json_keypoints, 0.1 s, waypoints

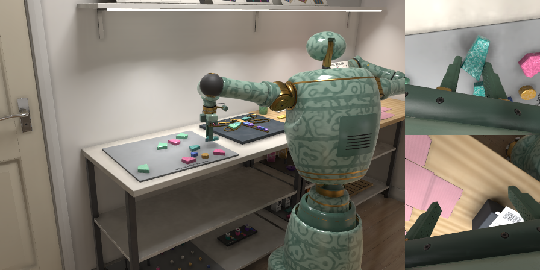R 399 -401 152, 0 0 -100, -87 49 0, 110. L 346 460 56, 0 0 -100, -100 7 0, 34. Base. Camera -1230 1031 638, 90 -30 -32, -32 -95 0
{"right": {"points": [398.2, -401.2, 272.5, 455.3, -432.9, 152.7, 342.1, -369.1, 152.3]}, "left": {"points": [345.9, 459.3, 175.8, 318.9, 461.7, 55.8, 373.2, 457.8, 55.8]}, "base": [0.0, 0.0, 0.000]}

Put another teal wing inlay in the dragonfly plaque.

{"right": {"points": [399.0, -402.5, 272.1, 456.2, -432.2, 151.7, 342.2, -369.7, 152.4]}, "left": {"points": [355.7, 451.3, 186.9, 330.5, 453.7, 66.9, 380.8, 449.6, 66.9]}, "base": [0.1, -0.1, 0.001]}
